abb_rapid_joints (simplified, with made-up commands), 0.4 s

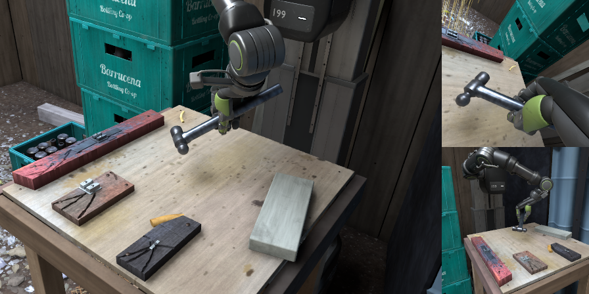R joints 107 -2 54 75 130 98 14, 394 19 99, -1 0 -100, -68 -74 0, 0, tips 17 44 111, 24 64 113, 6 52 110, -11 56 110, -28 80 98. Torso joints 728. Camera 979 399 464, -72 -47 -51, -58 82 7
MoveAbsJ [107.0,-1.9,54.0,74.7,129.5,97.7,14.0], v10, fine, tool0;
g_MoveTo 0.0;
Set_thumb [16.6,44.1,110.7];
Set_index [24.4,64.3,112.9];
Set_middle [5.6,52.4,109.6];
Set_ring [-11.3,55.7,109.9];
Set_little [-28.4,79.9,98.1];
Set_torso [727.9];

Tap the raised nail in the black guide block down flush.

MoveAbsJ [102.0,-4.3,51.6,72.2,127.1,94.1,14.4], v100, fine, tool0;
Set_thumb [20.0,61.3,102.6];
Set_index [23.3,47.4,107.1];
Set_middle [5.5,50.8,108.9];
Set_ring [-11.3,56.3,109.7];
Set_little [-28.0,81.2,97.6];
